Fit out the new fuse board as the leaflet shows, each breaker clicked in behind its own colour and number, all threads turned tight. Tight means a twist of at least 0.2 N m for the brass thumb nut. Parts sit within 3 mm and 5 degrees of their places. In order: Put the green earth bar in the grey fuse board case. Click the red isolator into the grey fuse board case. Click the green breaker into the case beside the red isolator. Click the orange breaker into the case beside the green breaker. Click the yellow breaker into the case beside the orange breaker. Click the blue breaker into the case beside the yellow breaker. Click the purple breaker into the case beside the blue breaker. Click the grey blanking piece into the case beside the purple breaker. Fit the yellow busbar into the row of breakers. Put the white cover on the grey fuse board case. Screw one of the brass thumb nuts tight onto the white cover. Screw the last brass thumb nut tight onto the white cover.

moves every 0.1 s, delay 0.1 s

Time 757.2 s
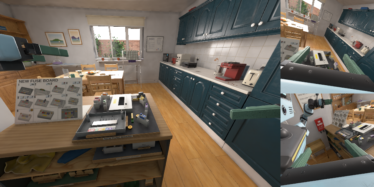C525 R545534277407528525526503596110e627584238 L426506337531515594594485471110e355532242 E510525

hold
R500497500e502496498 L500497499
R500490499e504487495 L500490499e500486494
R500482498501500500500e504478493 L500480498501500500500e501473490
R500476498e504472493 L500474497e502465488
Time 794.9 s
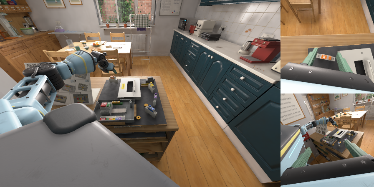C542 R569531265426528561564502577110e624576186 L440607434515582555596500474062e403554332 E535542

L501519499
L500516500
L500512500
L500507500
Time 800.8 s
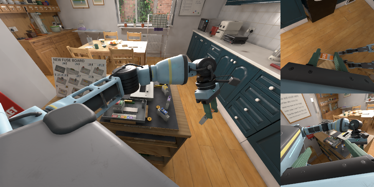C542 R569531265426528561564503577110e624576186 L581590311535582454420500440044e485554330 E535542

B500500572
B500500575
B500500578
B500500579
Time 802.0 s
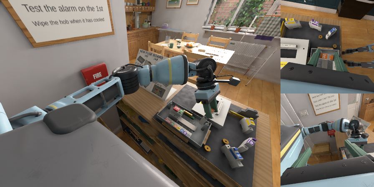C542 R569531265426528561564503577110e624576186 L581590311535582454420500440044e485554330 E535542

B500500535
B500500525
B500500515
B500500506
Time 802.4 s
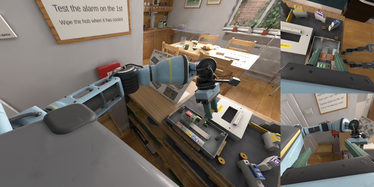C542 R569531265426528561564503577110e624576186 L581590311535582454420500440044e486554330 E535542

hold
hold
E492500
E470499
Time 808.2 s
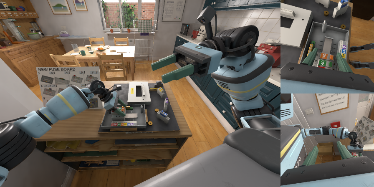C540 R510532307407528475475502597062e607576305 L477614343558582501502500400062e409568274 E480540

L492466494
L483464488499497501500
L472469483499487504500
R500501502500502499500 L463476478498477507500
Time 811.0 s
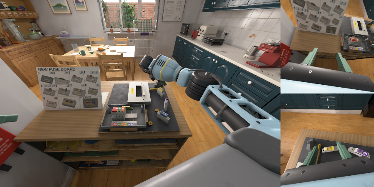C540 R543598397560576525538500408062e559555325 L396562294507575566599500490062e359544192 E480540

R500512499
R499504499
R499501500
hold
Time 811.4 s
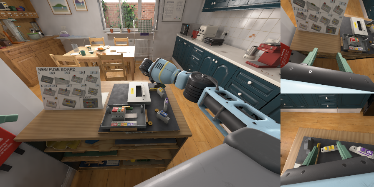C540 R542604397560577524536500407062e558557324 L396562294507574566599500490062e359544192 E480540

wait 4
R499500500
hold
hold
R501512499500501500500
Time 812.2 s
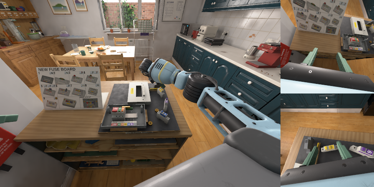C540 R542604397560577524537500407062e557557324 L396562294507574566599500490062e359544192 E480540

R502523497500502499500
R502526498
R501522500
R500518500 L500500500
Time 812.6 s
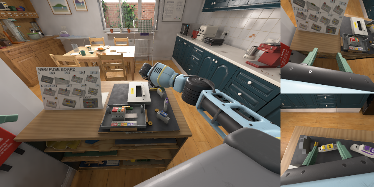C540 R543611397561576522535500406062e556561324 L396562294507574566599500490062e359544192 E480540

R500514500
R500507500
hold
hold
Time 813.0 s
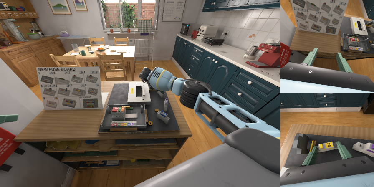C540 R543617397561576523535500406062e555564323 L396562294507574566599500490062e359544192 E480540

R500501500500500500460
R500501500500500500460
R500501500500500500460
R500501500500500500460
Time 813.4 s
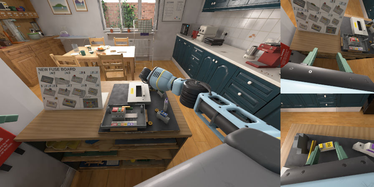C540 R543617397561576523535500406044e555564323 L396562294507574566599500490062e359544192 E480540

R500498500500500500490
R500487500500500500490
R500473501500500500490
R500459500
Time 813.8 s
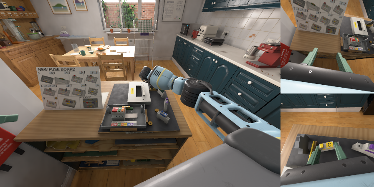C540 R543614397561576523535500406044e555563323 L396562294507574566599500490062e359544192 E480540

R499452498500499500500
R492456493500493500500
R485468488500485500500
R481483486500476500500
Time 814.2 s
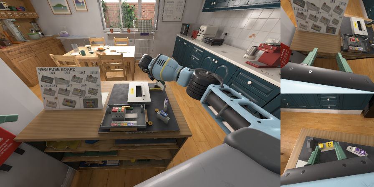C540 R540595395559576528542500409044e560554325 L396562294507574566599500490062e359544192 E480540

R479494486500468500500
R476500484500463500500
R470501479500457500500
R463501473500453500500
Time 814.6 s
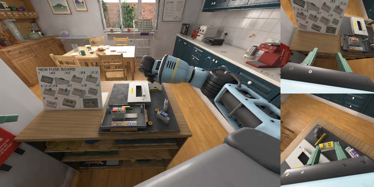C540 R531592389542576549576500435044e575553324 L396562294507574566599500490062e359544192 E480540

R460501469500450500500
R459501468499450500500e530499491
R459501467499450500500e526498491
R459500466500450500500e522500491
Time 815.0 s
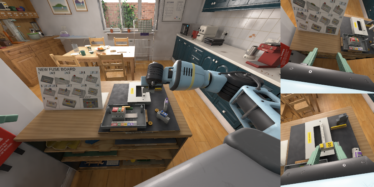C540 R512593374493577564599499512044e589553320 L396562294507574566599500490062e359544192 E480540

R460500464500450501500e517500493
R461501463500450501500e510500496
R464501465500453500500e503497499
R468498468500457501500e495495502
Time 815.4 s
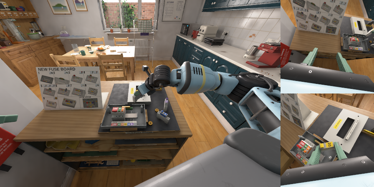C540 R495593358451577541564499577044e597553317 L396561294507574566599500490062e359544192 E480540

R473499472500460501500
R479501476500462500500
R483504480500467500500
R486518484500480501500
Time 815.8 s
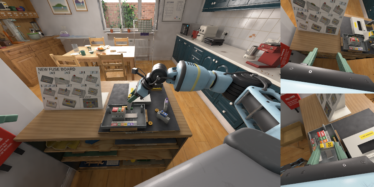C540 R485593347437577506510500600044e593553318 L396562294507574566599500490062e359544192 E480540

R488530488
R494529494500499500500
R499520499
R500511501
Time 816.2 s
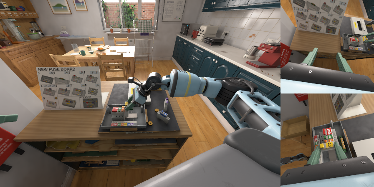C540 R481604342436577499498500600044e589559319 L396562294507574566599500490062e359544192 E480540

R500504500
R500501500
hold
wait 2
R496508502
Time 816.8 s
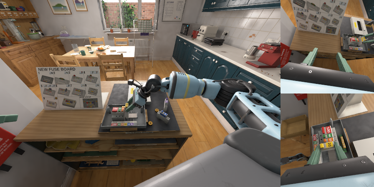C540 R481606342436577499498500600044e589560319 L396562294507574566599500490062e359544192 E480540

R492517504500501499500e490504502
R493520503e491505502
R497517502
R500517500
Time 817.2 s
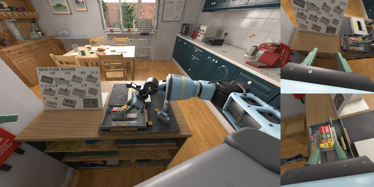C540 R478612344437577499499500600044e586562320 L396562294507574567599500490062e359544192 E480540

R501513500
R501514500
R501516500
R501517500
